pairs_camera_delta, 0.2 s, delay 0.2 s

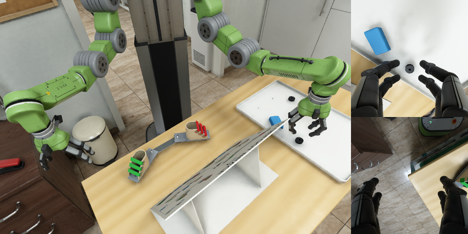R -365 146 726, 9 69 72, 99 -14 0, 126, tips 18 -74 147, 18 74 147, -18 74 147, -18 -74 147. L 479 44 797, 10 69 72, 95 15 -28, 41, tips 18 29 147, 18 -29 146, -18 -28 146, -18 28 147. Base. Camera 713, -10 -69 -72

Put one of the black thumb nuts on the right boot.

R: position x=+0 y=+0 z=+0 rotation rx=-0.1 ry=+0.0 rz=+0.0 | L: position x=+3 y=+12 z=+12 rotation rx=+0.2 ry=+1.4 rz=+1.5 grip=+1 thumb thumb_x=+0 thumb_y=+0 thumb_z=+0 index index_x=+0 index_y=-1 index_z=+0 middle middle_x=+0 middle_y=-1 middle_z=+0 ring ring_x=+0 ring_y=+0 ring_z=+0 | base forward=+0 left=+0 turn_left=+0.0
